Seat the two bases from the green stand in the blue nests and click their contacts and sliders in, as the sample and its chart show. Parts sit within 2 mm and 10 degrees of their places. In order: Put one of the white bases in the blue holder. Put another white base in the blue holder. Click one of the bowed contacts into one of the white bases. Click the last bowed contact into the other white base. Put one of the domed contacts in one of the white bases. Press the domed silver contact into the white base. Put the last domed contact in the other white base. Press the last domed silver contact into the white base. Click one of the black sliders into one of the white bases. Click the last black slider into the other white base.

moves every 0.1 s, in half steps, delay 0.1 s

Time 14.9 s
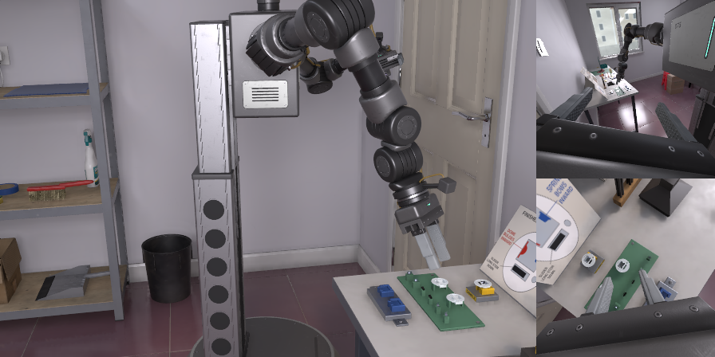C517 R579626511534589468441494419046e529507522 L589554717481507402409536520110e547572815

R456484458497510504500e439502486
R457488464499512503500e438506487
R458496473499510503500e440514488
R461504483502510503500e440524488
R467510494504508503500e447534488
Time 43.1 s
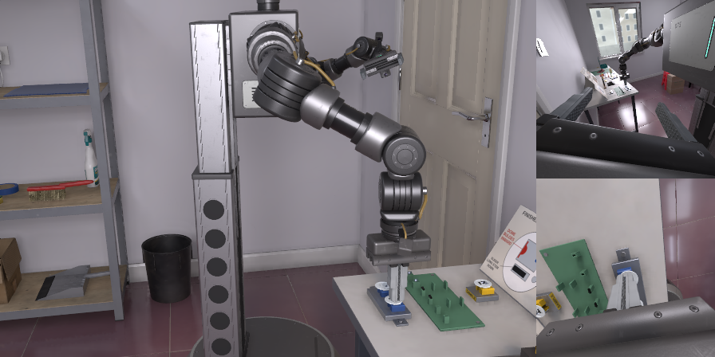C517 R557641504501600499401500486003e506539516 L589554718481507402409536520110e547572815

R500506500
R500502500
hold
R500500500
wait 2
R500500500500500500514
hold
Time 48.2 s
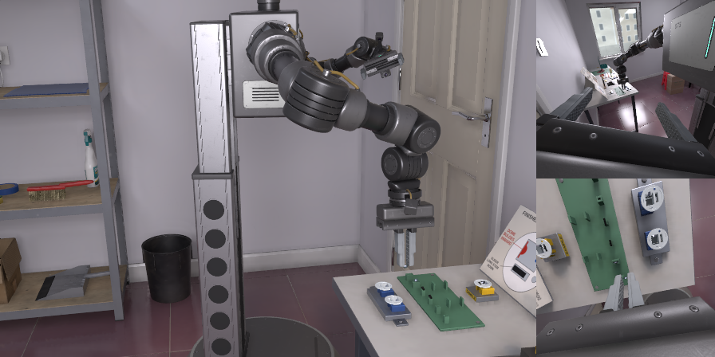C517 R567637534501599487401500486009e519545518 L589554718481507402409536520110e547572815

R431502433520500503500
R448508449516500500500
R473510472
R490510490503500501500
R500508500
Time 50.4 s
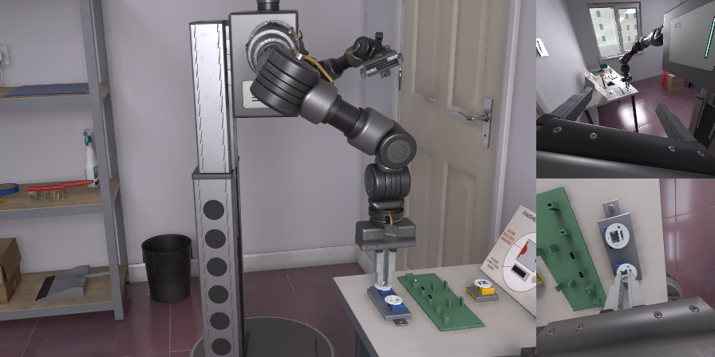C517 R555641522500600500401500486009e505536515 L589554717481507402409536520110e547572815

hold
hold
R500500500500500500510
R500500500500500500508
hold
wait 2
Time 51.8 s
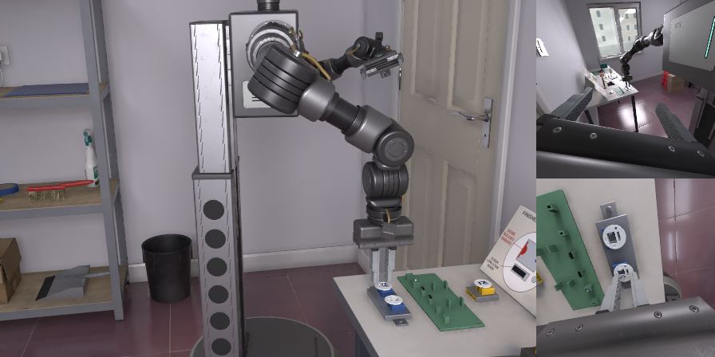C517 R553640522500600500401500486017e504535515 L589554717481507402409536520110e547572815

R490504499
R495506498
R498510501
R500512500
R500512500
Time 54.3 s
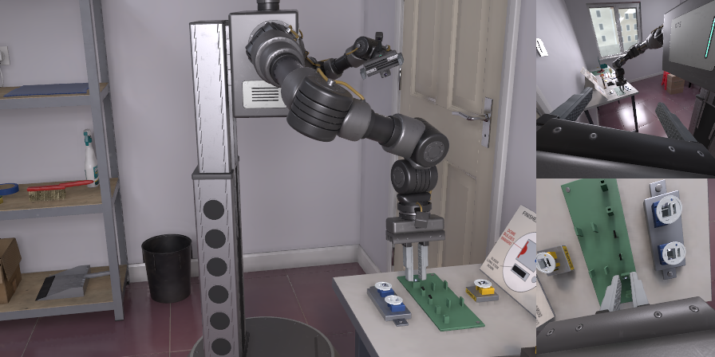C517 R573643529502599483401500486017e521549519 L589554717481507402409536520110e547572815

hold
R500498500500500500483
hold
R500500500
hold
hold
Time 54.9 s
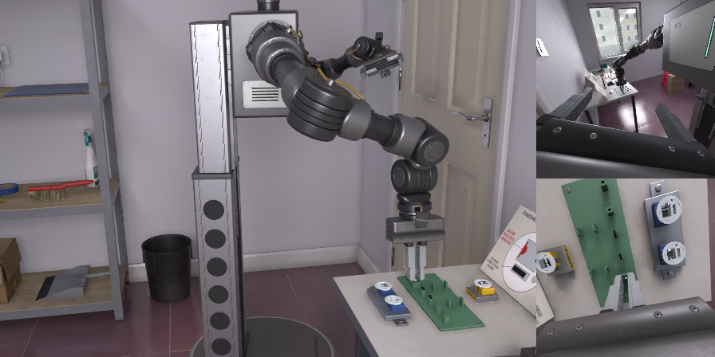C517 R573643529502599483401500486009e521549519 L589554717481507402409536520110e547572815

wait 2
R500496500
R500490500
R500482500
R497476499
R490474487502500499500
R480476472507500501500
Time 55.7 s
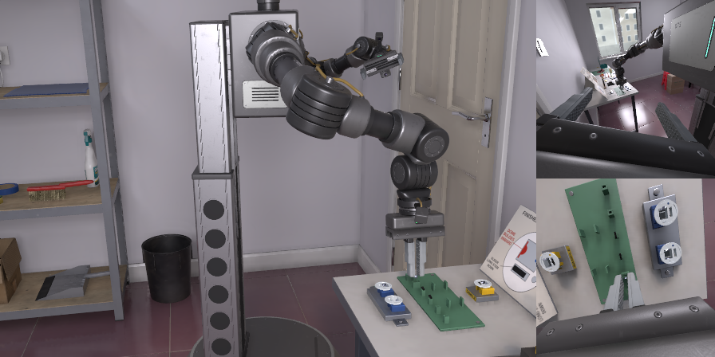C517 R573640529502598483401500486009e521548519 L589554717481507402409536520110e547572815

R463486450513500502500
R451494433517500502500
R443498422517500502500
R444500424516500500500
R454504439513500502500
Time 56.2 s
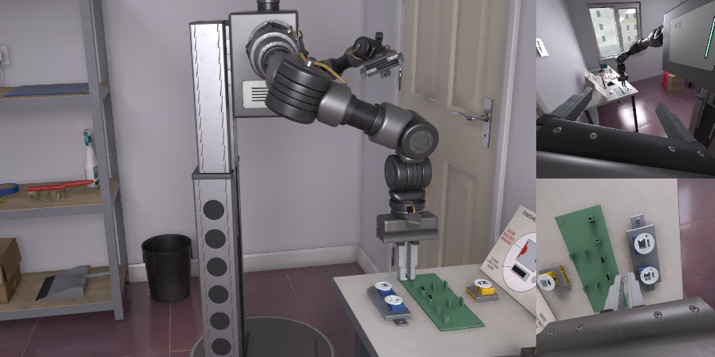C517 R564637517501600493401500485009e510539516 L589554717481507402409536520110e547572815

R468508456510500501500
R486510478
R495510491
R498508501
R498506501
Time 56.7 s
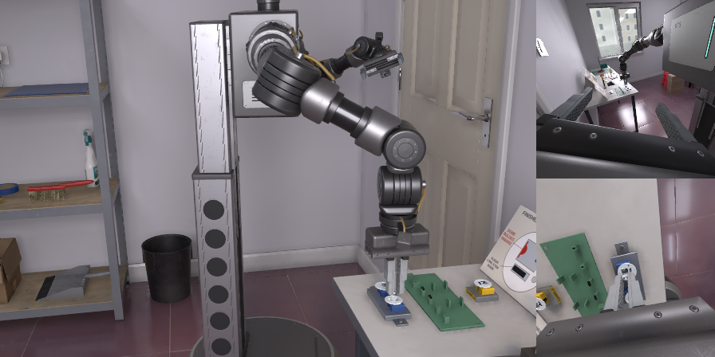C517 R557639507500600500401500485009e506536515 L589554717481507402409536520110e547572815

hold
R500502500
R500502500
R501504502
hold
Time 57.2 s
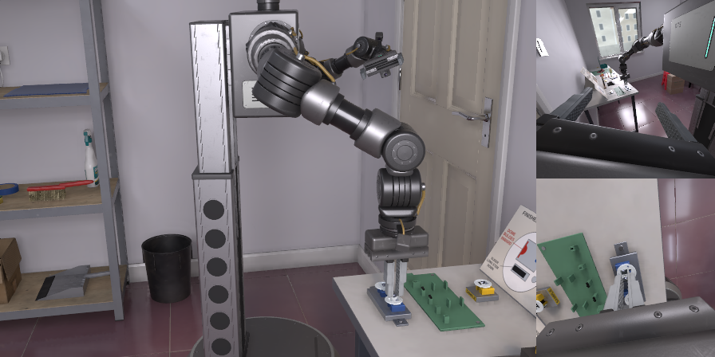C517 R557639507500600500401500485009e506537515 L589554717481507402409536520110e547572815

hold
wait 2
R499502503
R499504503
R499506503
hold
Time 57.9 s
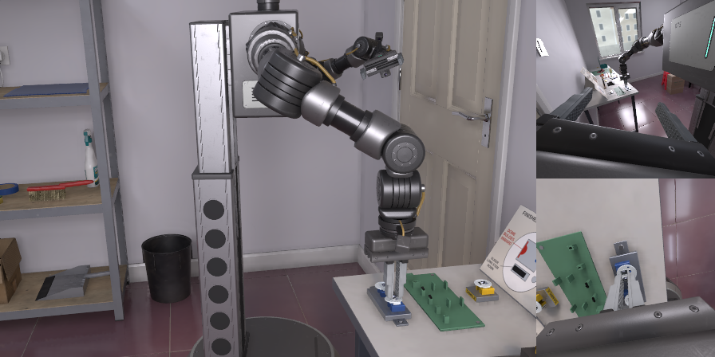C517 R557640508500600500401500485009e506537515 L589554717481507402409536520110e547572815

R500504500
hold
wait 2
R500500500500500500510
R500500500500500500508
hold
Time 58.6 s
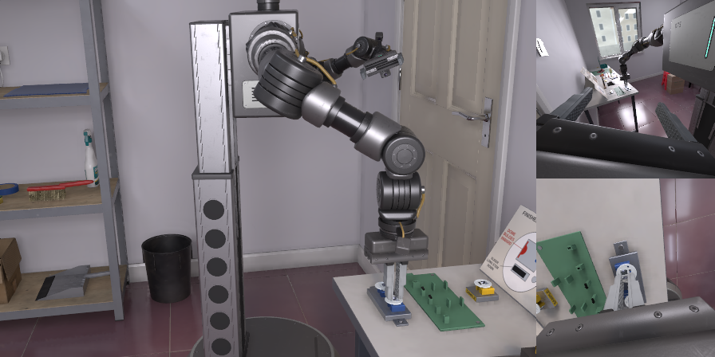C517 R557641508500600500401500485009e507537515 L589554717481507402409536520110e547572815

hold
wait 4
R500496500
R498492501
R493492499
R486494499
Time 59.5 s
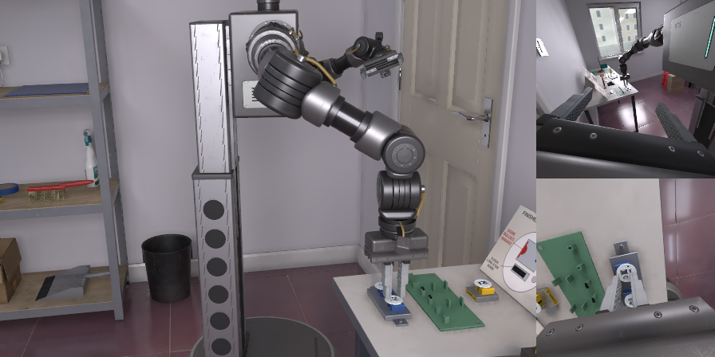C517 R557640508500600500401500485017e506537515 L589554717481507402409536520110e547572815

R483498498
R485502497
R490506499
R496508500
R500508500
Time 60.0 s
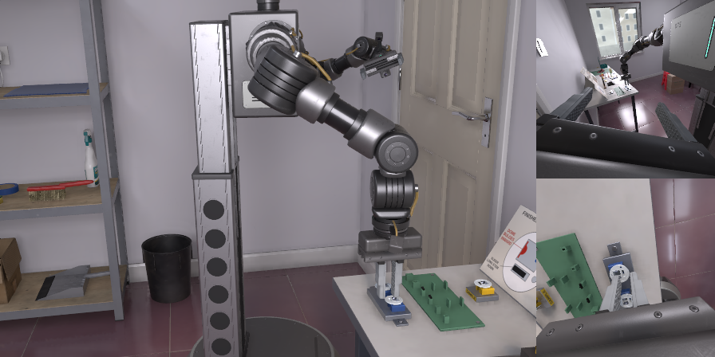C517 R553640507500600500401500486017e504535515 L589554717481507402409536520110e547572815

R500510500
R500512500
R500514500
hold
hold
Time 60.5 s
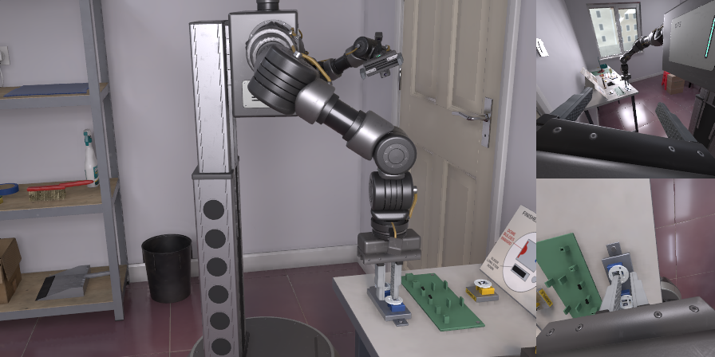C517 R553641507501600500401500486017e505536515 L588554718481507402409536520110e547572815

R499506498
R499498498
R499488498
R503482501
R512480509
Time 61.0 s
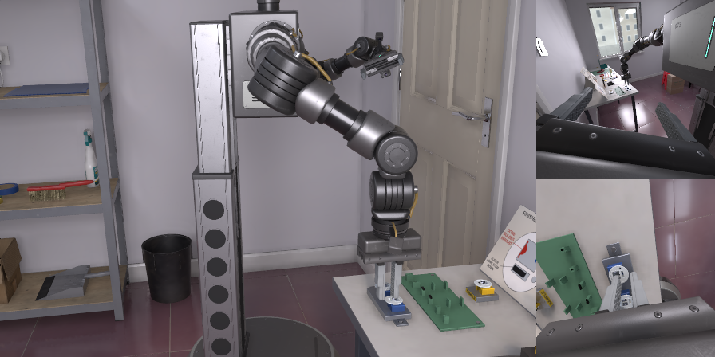C517 R553640507500600500401500485017e504535515 L589554717481507402409536520110e547572815

R525486520
R548492533
R564498544
R571502549
R569504549
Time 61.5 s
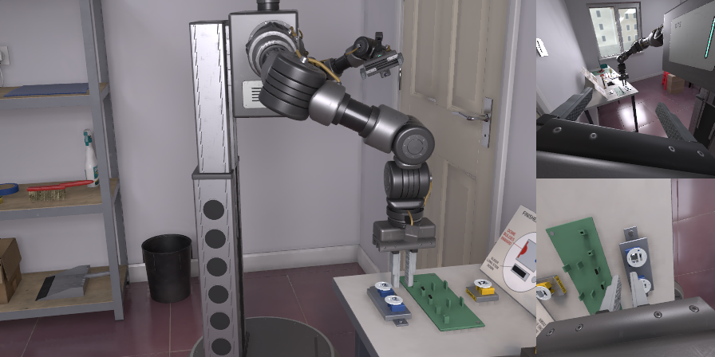C517 R563638514500600500401500485017e509538516 L589554717481507402409536520110e547572815

R557510539
R541516528
R522522515
R507520505e514508504
R498516501e503500501
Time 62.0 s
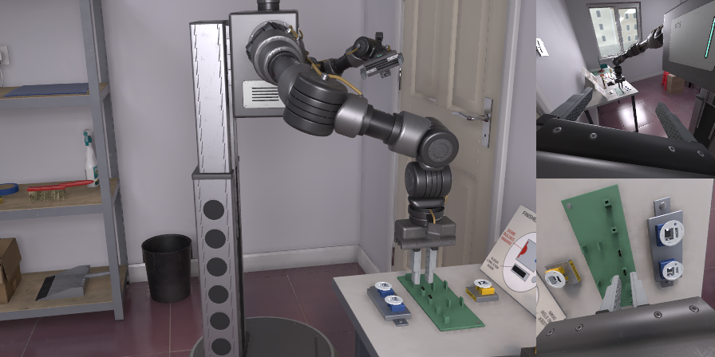C517 R574641522500600500401500486017e519547518 L589554717481507402409536520110e547572815

R498508501
R500504500
R500502500
hold
hold
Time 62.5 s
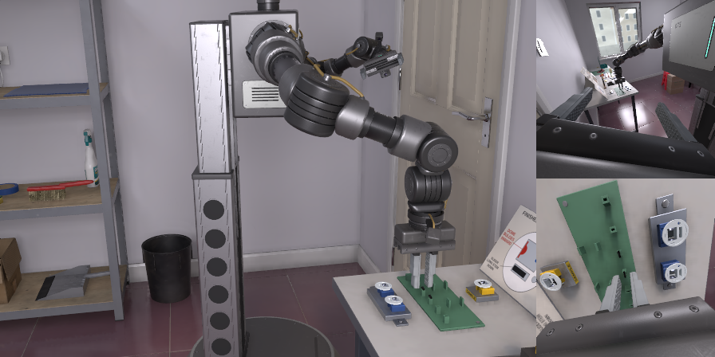C517 R574643522500600500401500485017e520547519 L589554717481507402409536520110e547572815

hold
R500500500500500500483
hold
R500500500
hold
hold
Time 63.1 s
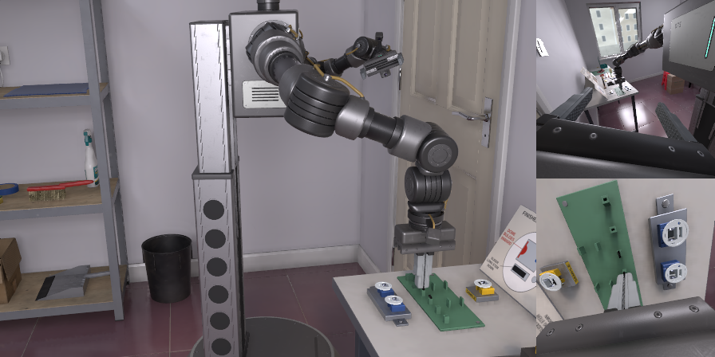C517 R574643522500600500401500485001e520547519 L589554717481507402409536520110e547572815

hold
R500494500
R500488500
R500482500
R496478500
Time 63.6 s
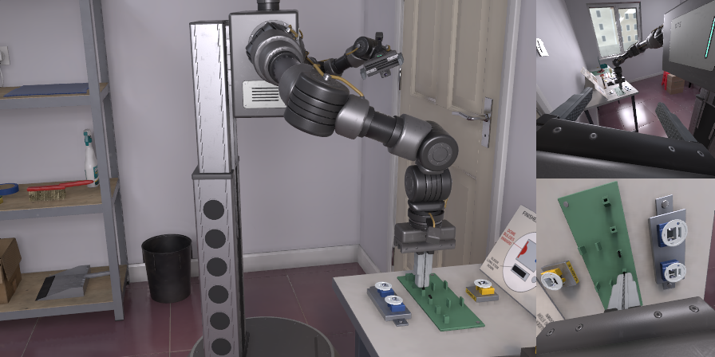C517 R574642522500600500401500485001e520547518 L589554717481507402409536520110e547572815

R478472501
R454472500
R425482501
R407494502
R411504502
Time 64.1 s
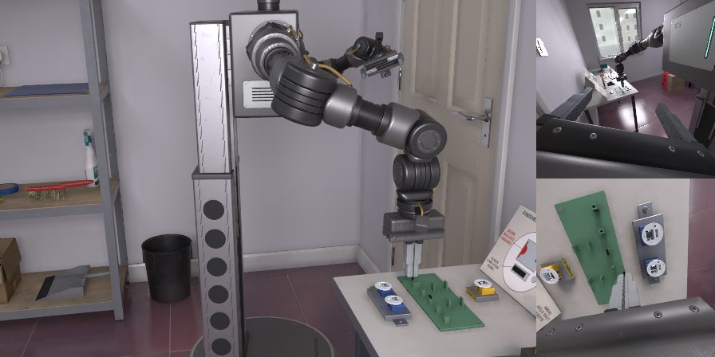C517 R566636522500600500401500485001e512540516 L589554717481507402409536520110e547572815

R432508501
R463510500
R488510500
R500508500
R500506500
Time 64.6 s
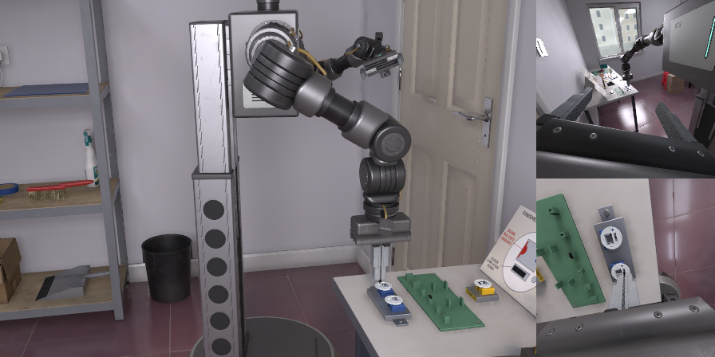C517 R552638522500600500401500485001e503533515 L589554717481507402409536520110e547572815

R498504501
hold
R500502500
R502502499
hold
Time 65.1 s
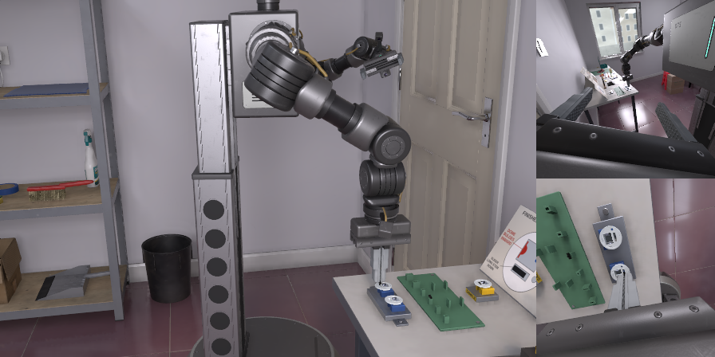C517 R552639522500600500401500485001e503533515 L589554717481507402409536520110e547572815

R500502500
hold
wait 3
R497502499
R497504499
hold
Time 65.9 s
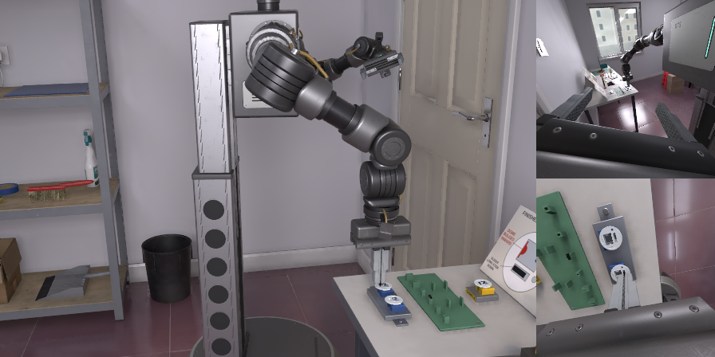C517 R552640522500600500401500485001e503534515 L589554717481507402409536520110e547572815

R501502502
R501502502
R500504500
hold
R500502500
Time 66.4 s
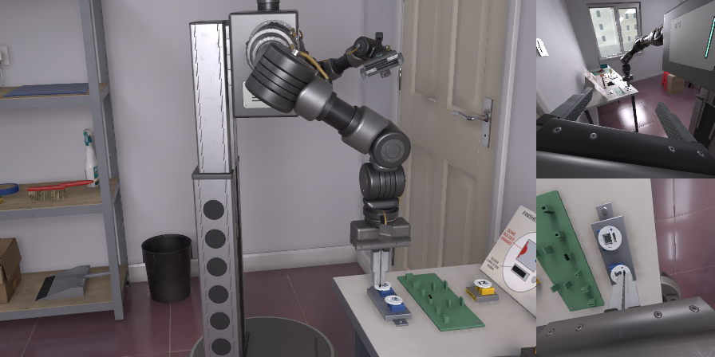C517 R552641522500600500401500485001e503534515 L589554717481507402409536520110e547572815

hold
R500500500
hold
hold
hold
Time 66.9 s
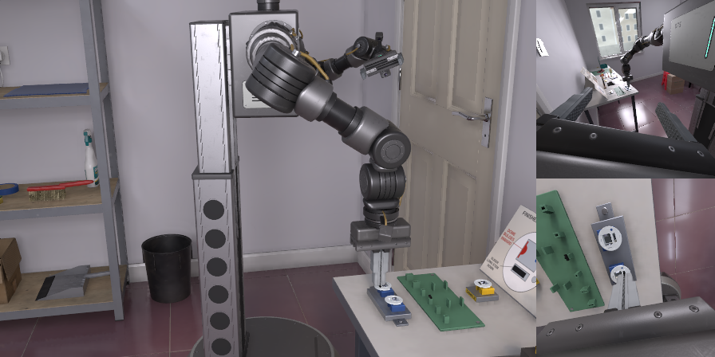C517 R552641522500600500401500485001e503534515 L589554717481507402409536520110e547572815

R500502500
R501504502
R501506502
R500510500
R500512500
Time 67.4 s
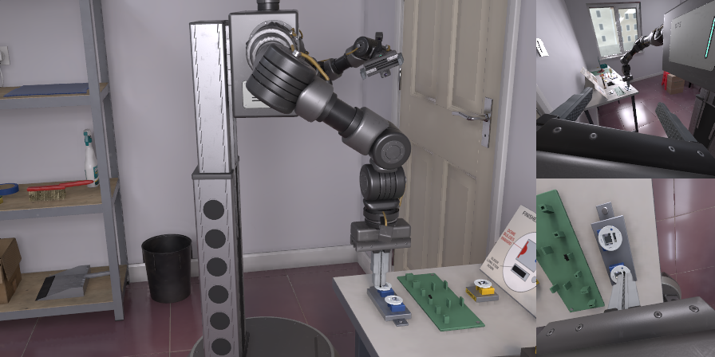C517 R552641522500600500401500486001e504535515 L589554717481507402409536520110e547572815

R500514500
R500510500
R498504501
R498502501
hold
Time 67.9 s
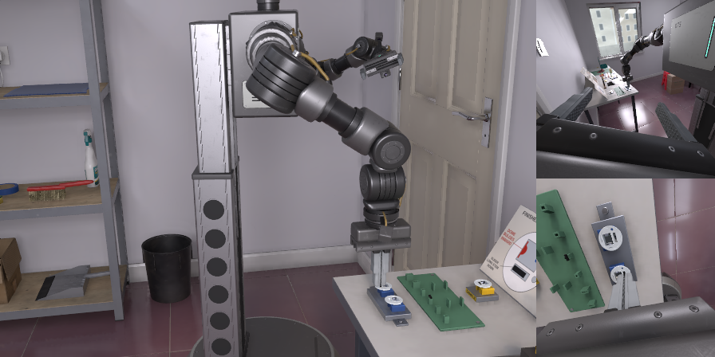C517 R552641522500600500401500486001e504535515 L589554717481507402409536520110e547572815

R498500501
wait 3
R499500498500500500516
hold
R500500500
hold
